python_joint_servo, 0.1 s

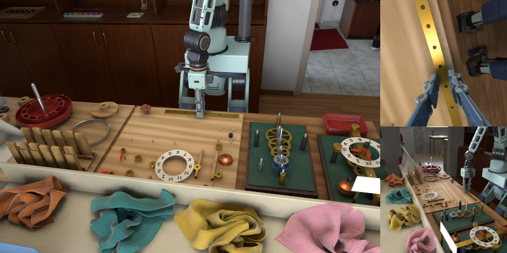R joints -28 23 -30 143 35 20 57, 317 1 29, 0 0 -100, -100 0 0, 21. Torso joints 312. Base. Camera 1243 196 681, -77 -20 -61, -21 98 -6
arm.servo_j([-0.493, 0.393, -0.527, 2.504, 0.606, 0.352, 0.992])
arm.gripper.move(0.021)
torso.move(0.312)
base.move(0.000, 0.000, 0.000)

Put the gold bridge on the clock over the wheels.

arm.servo_j([-0.505, 0.387, -0.538, 2.502, 0.594, 0.361, 1.001])
arm.gripper.move(0.011)
